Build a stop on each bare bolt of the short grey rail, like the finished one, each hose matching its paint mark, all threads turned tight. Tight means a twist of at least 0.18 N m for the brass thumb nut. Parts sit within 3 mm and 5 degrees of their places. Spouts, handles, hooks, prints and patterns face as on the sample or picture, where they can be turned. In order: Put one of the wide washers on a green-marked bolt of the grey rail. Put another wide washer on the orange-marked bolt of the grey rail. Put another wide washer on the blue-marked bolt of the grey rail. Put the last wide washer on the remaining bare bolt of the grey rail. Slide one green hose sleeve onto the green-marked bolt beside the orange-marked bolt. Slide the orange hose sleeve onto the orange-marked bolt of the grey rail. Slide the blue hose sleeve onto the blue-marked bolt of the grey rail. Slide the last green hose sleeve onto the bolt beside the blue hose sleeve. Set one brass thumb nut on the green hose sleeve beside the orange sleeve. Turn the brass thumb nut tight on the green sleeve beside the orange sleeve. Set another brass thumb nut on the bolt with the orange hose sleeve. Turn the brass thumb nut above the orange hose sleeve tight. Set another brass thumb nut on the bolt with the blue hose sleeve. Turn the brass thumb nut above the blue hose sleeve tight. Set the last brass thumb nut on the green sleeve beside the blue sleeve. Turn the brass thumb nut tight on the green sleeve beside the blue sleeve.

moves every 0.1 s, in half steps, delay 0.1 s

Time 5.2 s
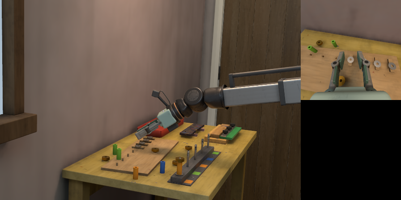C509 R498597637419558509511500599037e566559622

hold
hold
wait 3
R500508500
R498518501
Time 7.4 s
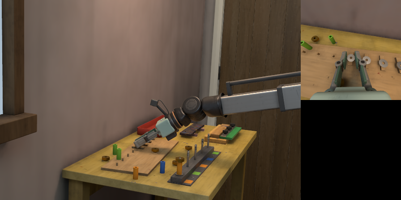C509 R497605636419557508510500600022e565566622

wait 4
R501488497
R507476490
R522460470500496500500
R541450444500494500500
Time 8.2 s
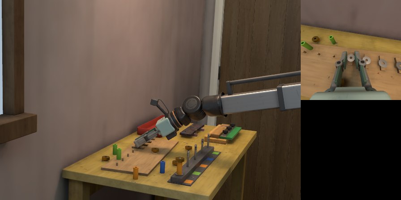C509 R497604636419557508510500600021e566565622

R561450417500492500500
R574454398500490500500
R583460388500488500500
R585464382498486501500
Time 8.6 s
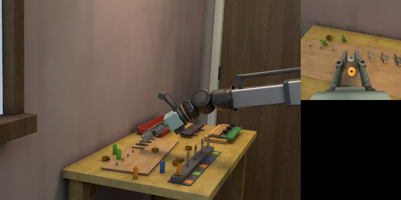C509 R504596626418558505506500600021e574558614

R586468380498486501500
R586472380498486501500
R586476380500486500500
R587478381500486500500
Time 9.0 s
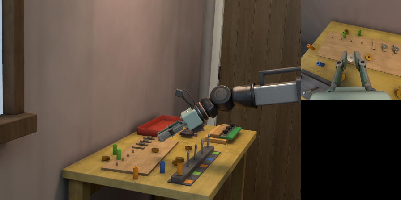C509 R516591610418557500500500600021e588553600

R581482388500488500500
R573486401500488500500
R557494421
R542502442500494500500
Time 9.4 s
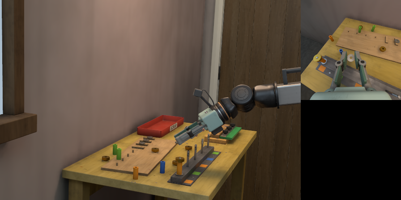C509 R531588589418557494493500600021e601550587

R524506465500496500500
R513508481
R506506493
hold
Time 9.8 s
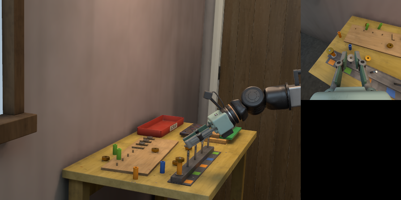C509 R536588582418557492490500599021e606550581

hold
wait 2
R500508500
R500514500
R500522500
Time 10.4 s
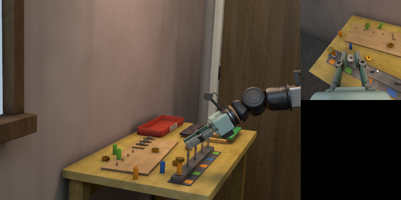C509 R536589582418557492490500599021e606551581

R500528500
R500540500
R500552500
R500560500
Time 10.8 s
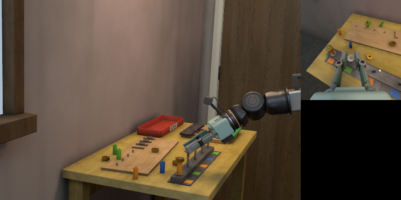C509 R536593582418557492490500599021e606554581

R502558499
R501544502
R502530499
R500516500
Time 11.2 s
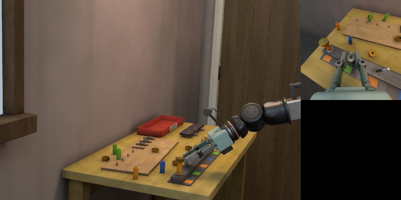C509 R536602582418557492490500599021e606562581

hold
hold
hold
R500500500500500500515
hold
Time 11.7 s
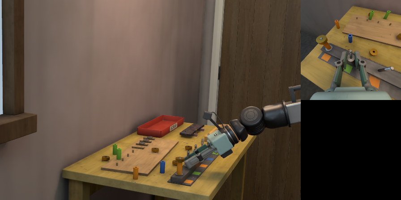C509 R536604582418557492490500599021e606563581

hold
hold
hold
hold
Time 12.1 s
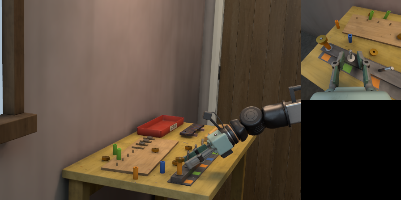C509 R536604582418557492490500599036e606563581

R500488500
R501470502
R498438505
R495414509
R489408520
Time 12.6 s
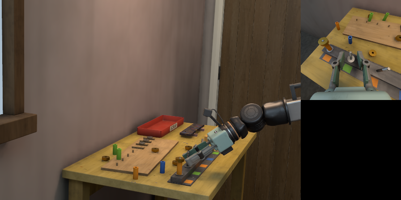C509 R536600582418557492490500599036e606560582

R481422535500502500500
R467456559500504500500
R454486582500506500500
R440508604500508500500
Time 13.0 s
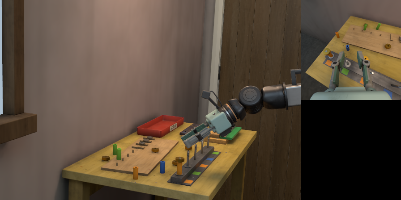C509 R534587586419557492490500600036e604550585

R432520621500508500500
R429524629500508500500
R427528634500508500500
R426528632500508500500
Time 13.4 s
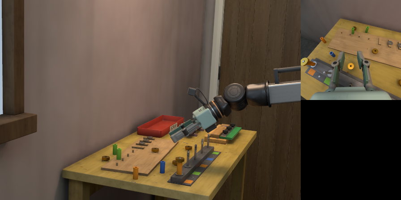C509 R524589604418558495494500600036e594552598

R426528632500510500500
R427530634500510500500
R426530632500510500500
R432530626500508500500
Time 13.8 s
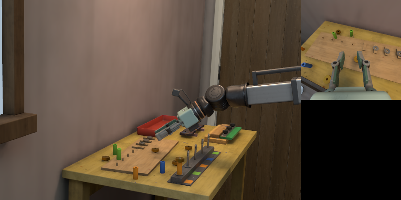C509 R513594624418558499499500600036e582556615

R437528612500508500500
R450526589
R464522567
R479518540501504502500
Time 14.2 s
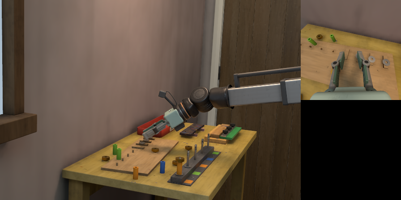C509 R503598642418558502503500600036e571560630

R489514520
hold
hold
hold
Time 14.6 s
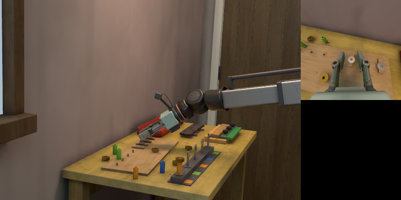C509 R500601647418557503504500600036e568563634

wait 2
R500508500
R501514502
R501520502
R501522502
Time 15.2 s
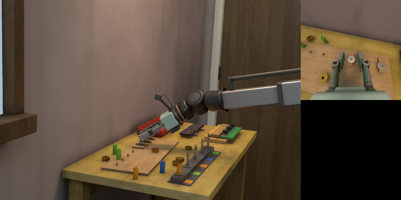C509 R500602647418557504505500600036e568564634

R500518500
R498512501
R498506501
hold
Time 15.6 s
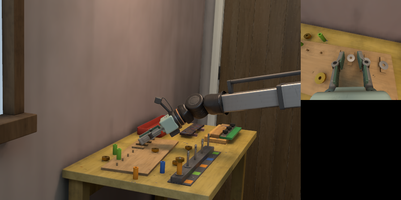C509 R500605648418557504505500600036e568566634

R500502500499500498475
hold
hold
hold
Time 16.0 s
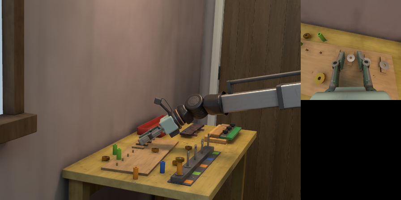C509 R500605648418557504505500600036e568567635

hold
hold
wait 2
R502490499
R507480492
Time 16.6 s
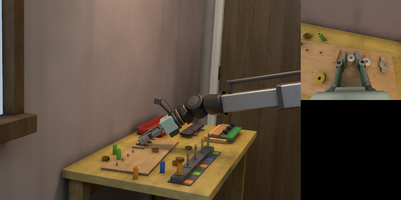C509 R500605648418558503505500600021e568567635

R524470476
R543464454500498500500
R565462431
R581460413
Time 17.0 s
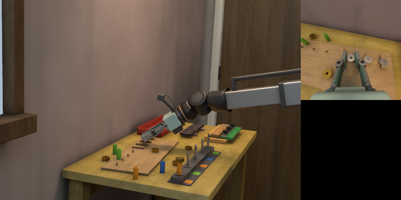C509 R502601645418558503504500600021e571563632

R591462401500498500500
R596464397500496500500
R599466398
R598466396
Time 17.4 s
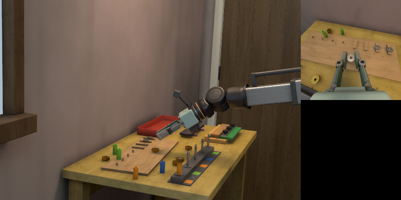C509 R516595631418558503503500600021e584558619

R598468396500498500500
R596470397500498500500
R588476405500496500500
R580482415
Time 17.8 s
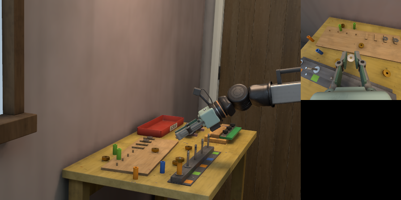C509 R531590615418558502502500600021e600553605

R562492434
R546500451
R528504470
R515508484
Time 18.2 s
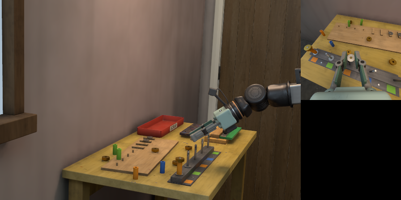C509 R542588603418557501501500600021e611550595

R506506493
hold
hold
hold
hold
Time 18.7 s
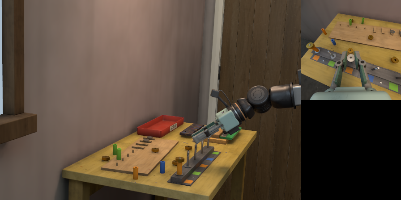C509 R544589601418558500501500600021e613551593

R500506500
R500514500
R500522500
R500528500
R500540500
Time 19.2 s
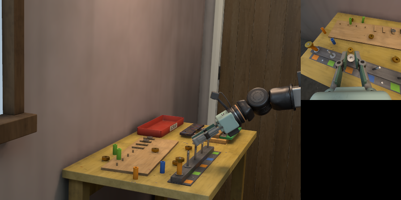C509 R544591601418558500501500600021e613552593

R500552500
R500558500
R500554500
R500542500
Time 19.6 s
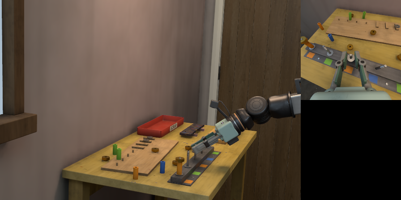C509 R544599601418557500501500600021e613558593

R500528500
hold
hold
hold
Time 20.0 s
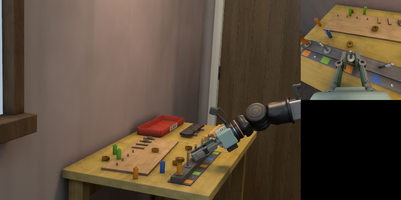C509 R544603601418557500500500600021e612563593

hold
R500500500500500500515
hold
hold
hold
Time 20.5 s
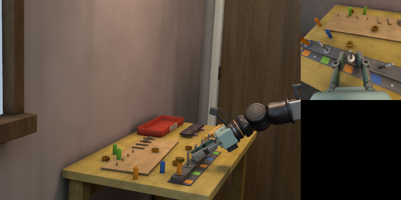C509 R544604601418557500500500600036e612563593

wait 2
R500488500
R501472502
R499442503
R497418508
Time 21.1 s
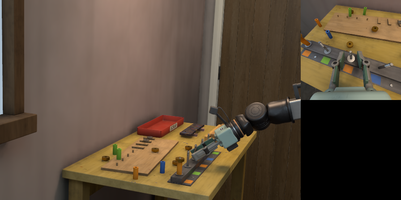C509 R543602601418557500500500600036e613562593

R490410516
R480420529
R464452547500502500500
R451482566
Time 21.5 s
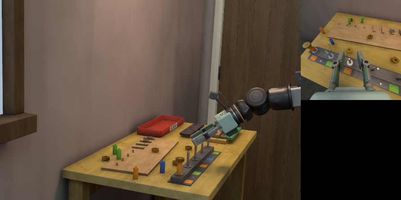C509 R543591602418558500500500600036e612551595

R437506588501504502500
R427520606501506502500
R419526616
R417528621500506500500
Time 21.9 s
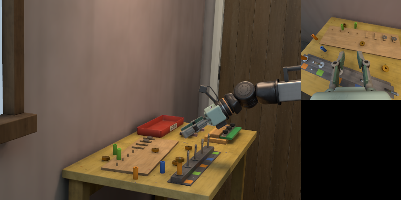C509 R534588615418557502502500600036e603551605

R417528621500506500500
R417528621500506500500
R416530620500506500500
R418530619500506500500
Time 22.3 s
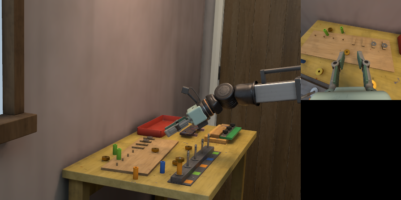C509 R521593634418557504505500600036e589555620

R423530610
R433530599500504500500
R447526577500504500500
R461522555
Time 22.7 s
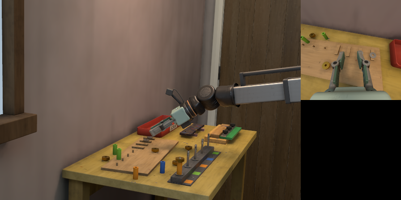C509 R510597649418557506507500600036e576560636

R478516534
R489512518
R496508506
hold
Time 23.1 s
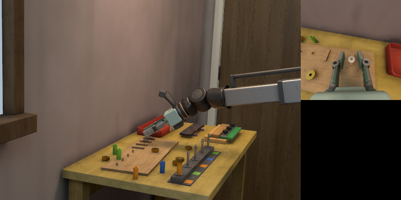C509 R504600658418557507509500600036e571562642

hold
hold
hold
R500508500
R500516500
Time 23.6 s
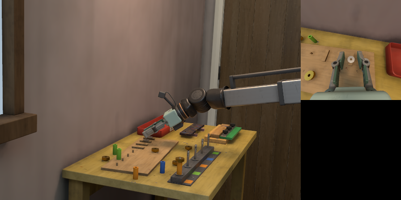C509 R503601658418557507509500600036e571563642

R500522500
R500522500
R500518500
hold
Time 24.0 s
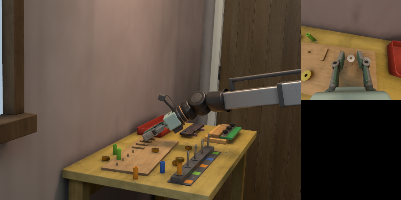C509 R504604658418557507509500600036e571565642

R500506500
hold
R500500500500500500476
hold
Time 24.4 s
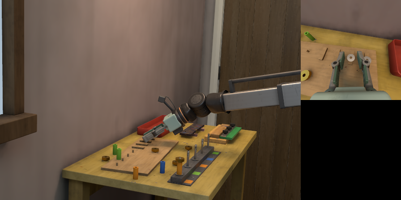C509 R504605658418557507509500600036e571567642

hold
hold
hold
hold
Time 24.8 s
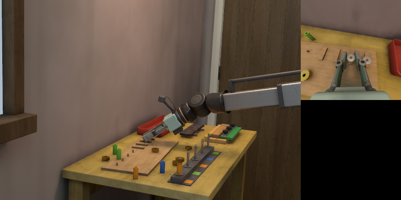C509 R504605658418557507509500600022e571567642

R501492497
R506482495
R524472480
R545464464
R571462444500502500500
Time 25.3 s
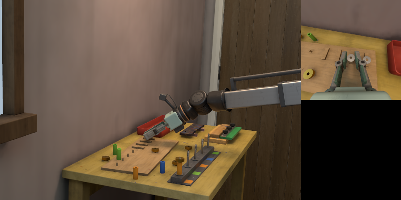C509 R505602657418557507509500600022e572565642

R588460429
R601462419
R607462416500502500500
R608464414
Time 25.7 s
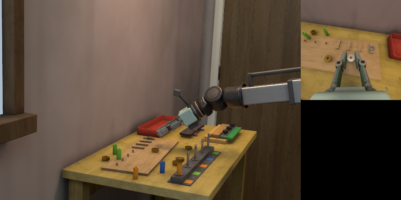C509 R518596646419557508510500600022e584559632

R608466414
R608468414500502500500
R606470414
R597476423
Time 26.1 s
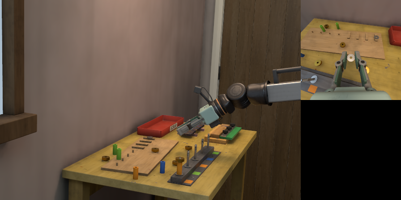C509 R535591633419557509511500599022e601554618

R586482432
R566492448
R548498461
R529504476
